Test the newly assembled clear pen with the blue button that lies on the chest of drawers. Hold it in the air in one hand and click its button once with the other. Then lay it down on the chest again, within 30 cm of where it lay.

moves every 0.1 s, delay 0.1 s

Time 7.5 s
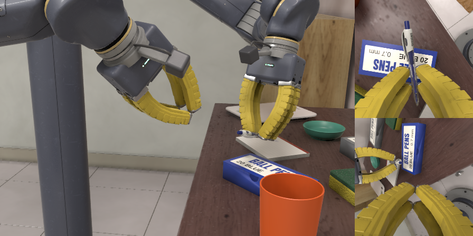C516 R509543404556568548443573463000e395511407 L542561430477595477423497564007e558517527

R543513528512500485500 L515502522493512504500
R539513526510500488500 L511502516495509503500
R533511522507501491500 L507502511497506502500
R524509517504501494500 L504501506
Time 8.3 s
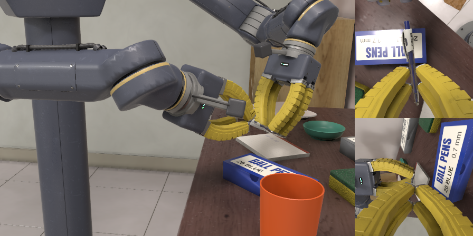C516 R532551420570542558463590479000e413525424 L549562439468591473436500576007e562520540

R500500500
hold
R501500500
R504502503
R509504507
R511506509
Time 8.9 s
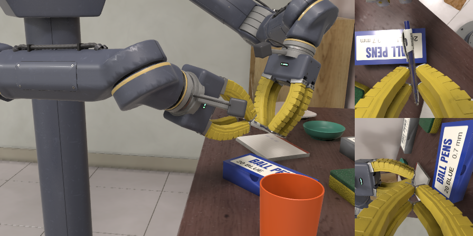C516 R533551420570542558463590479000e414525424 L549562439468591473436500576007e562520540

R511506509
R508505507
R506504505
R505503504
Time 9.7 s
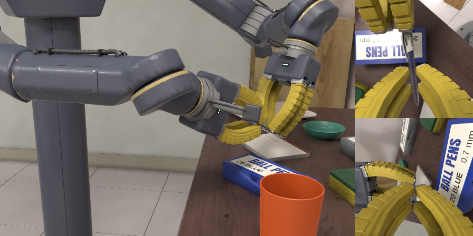C516 R538554425570542558463590479000e419525428 L549562439468591473436500576007e562520541

R495497496
R491494492
R489493491
R488493489
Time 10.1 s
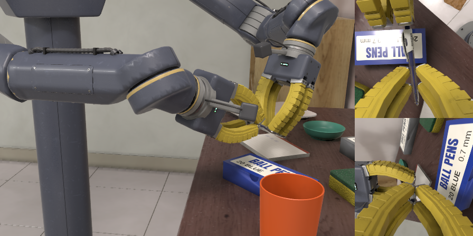C516 R536553423570542558463590479000e417525427 L549562439468591473436500576007e562520540

R489494491
R494496495
hold
hold
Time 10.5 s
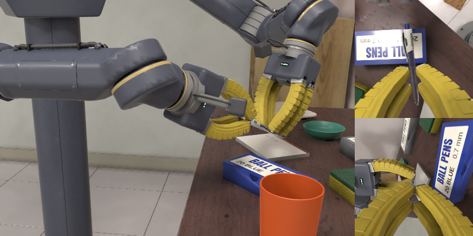C516 R532550420570542558463590479000e414525424 L549562439468591473436500576007e562520540

hold
R495497495 L497499495501498499500
R488493490 L493499489503495498500e496501487
R479488484 L487498482506490497500e493499477
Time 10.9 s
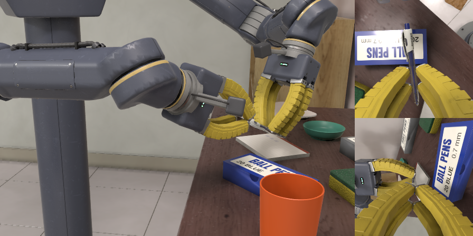C516 R531550419570542558463590479000e413525424 L548562438469591473434500575007e561519540

R472485481500500500540 L483498477507487496500
R464484478500500500540 L481498472508485495500
R459484478500499500540 L480499470509484495500
R461487482500499500540 L479499470509483495500
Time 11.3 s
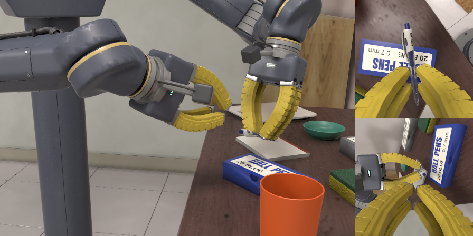C516 R518543410570542557462590479009e403524418 L541561428479595478421496561007e558518528

R466488485501500500540 L479501470509483495500
R474492489501500500540 L479503470509484494500
R482495492500499500538 L479505470509484494500
R492498497 L479510470509483494500
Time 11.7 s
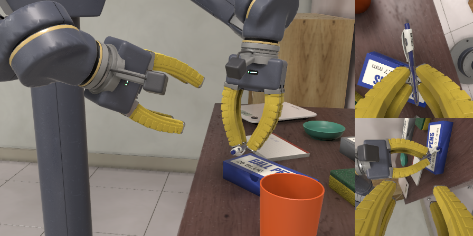C516 R505539404570542558462590479063e390523413 L532562415490599488408496540007e551513509

R498499499 L480516471508484495500
L483527476507487496500
L487536483505490496500
L493535491
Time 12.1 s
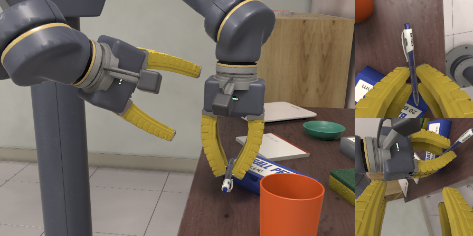C516 R504539404569542558463590479081e388522413 L525571404498600499402498519007e538510491

L500500500500500500500
hold
hold
hold
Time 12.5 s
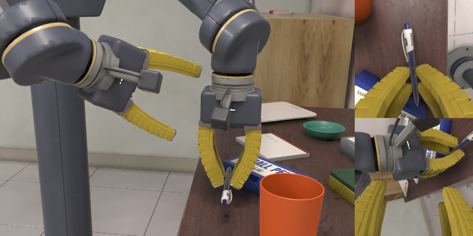C516 R504539404569542558463590479081e388522413 L524573403499600500401499517007e534511489

hold
R499500500
R494500498 L500502500
R487500497 L500504500
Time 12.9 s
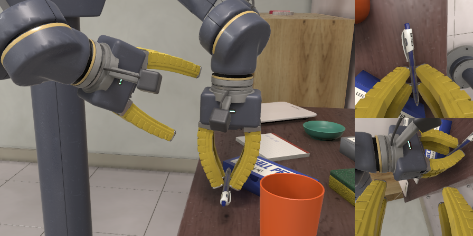C516 R503539404569542558463590479081e388522413 L524573403499600500401499517007e534511489

R479500495 L499509500
R473500494 L499513499500499499500
R470500493 L499516499
R472500493 L499515499
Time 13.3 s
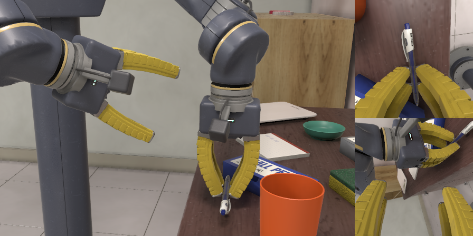C516 R494539402570543558462590479081e381523412 L524577403499600500401499516007e533512489

R478500495 L500512500
R485500496 L500508499499499500515
R492500498
L500501500
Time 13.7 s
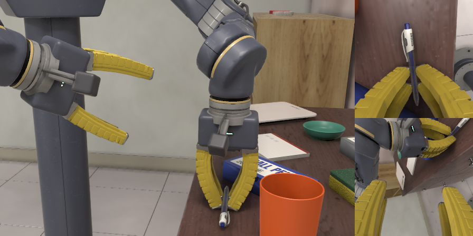C516 R486539399570542558462590479081e372523411 L524582403500600500401500515007e531514488

hold
hold
hold
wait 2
L500494500
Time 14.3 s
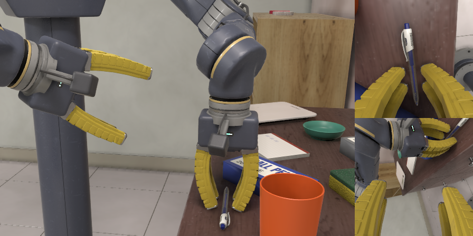C516 R485539399569542558463590479081e372523411 L524582403500600499401500515023e531515489

L500486500500500500537
L500476501
L499470504500500500540
L498464509501500500540
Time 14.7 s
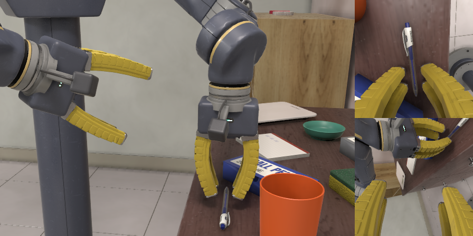C516 R485539399569542558463590479081e372523411 L523575403500600499401500515025e533513489

L496462513501500500540
L496464514501500500537
L496470513
L497478510
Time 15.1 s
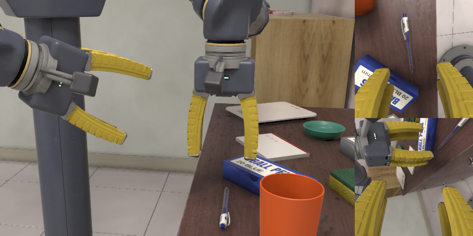C516 R485539399569542558463590479081e372523411 L522560408501600499401501515076e540507492

L498486507
L498493503
L499498501
hold
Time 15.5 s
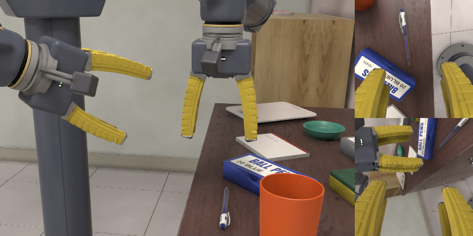C516 R485539399569542558463590479081e372523411 L521554410500600500401500515081e544504493

hold
hold
hold
hold
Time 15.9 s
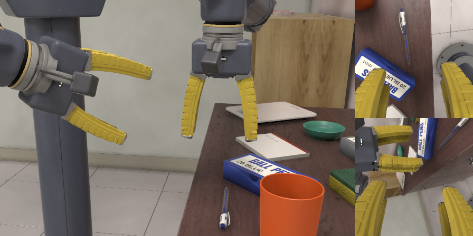C516 R485539399569542558463590479081e372523411 L521554411500600500401500515081e544504493

hold
hold
hold
hold
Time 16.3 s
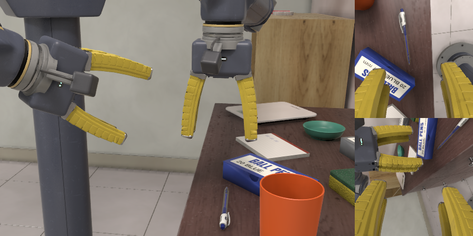C516 R485539399569542558463590479081e372523411 L521554411500600500401500515081e544504493

done
